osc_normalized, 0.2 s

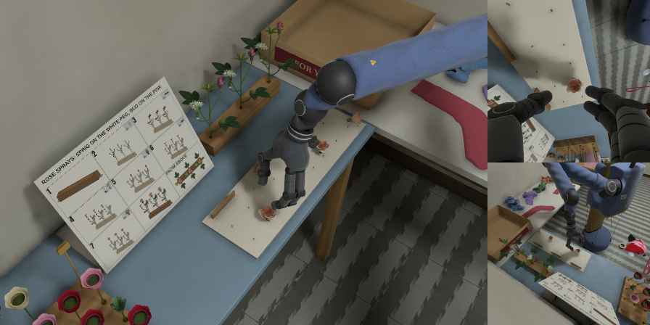R 398 -749 108, 34 8 -94, -18 98 2, 58, tips 0 -41 177, 15 39 178, -15 39 178. Base. Camera 730 -60 1183, -22 -58 -78, -94 35 0

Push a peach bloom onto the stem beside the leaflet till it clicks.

[-0.017, 0.053, -0.049, 0.003, -0.016, -0.044, 0.23, 0.000, 0.000, 0.000, 0.000, 0.000, 0.000, 0.000, 0.000, 0.000, 0.000, 0.000, 0.000]
